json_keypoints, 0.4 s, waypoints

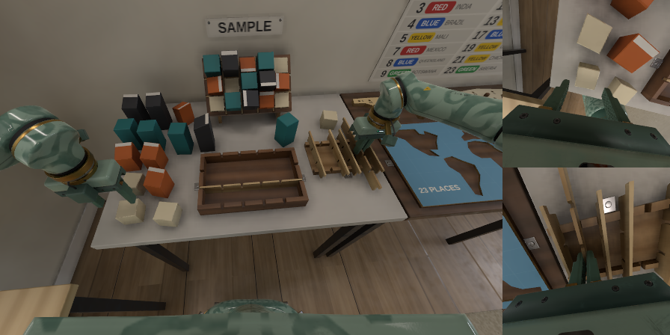R 582 -349 34, 0 0 -100, -9 100 0, 4. L 378 316 101, 0 1 -100, 14 -99 -1, 62. Base. Camera 169 0 528, 57 0 -82, -1 -100 0
{"right": {"points": [581.2, -349.2, 154.0, 582.8, -360.9, 33.9, 580.7, -336.7, 34.0]}, "left": {"points": [378.2, 314.8, 220.5, 383.6, 275.4, 100.2, 372.5, 356.3, 100.9]}, "base": [0.0, 0.0, 0.000]}

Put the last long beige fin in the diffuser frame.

{"right": {"points": [580.5, -347.9, 171.2, 582.3, -357.5, 51.2, 580.5, -337.6, 51.2]}, "left": {"points": [378.7, 314.4, 220.2, 384.1, 275.0, 99.9, 372.9, 355.9, 100.6]}}
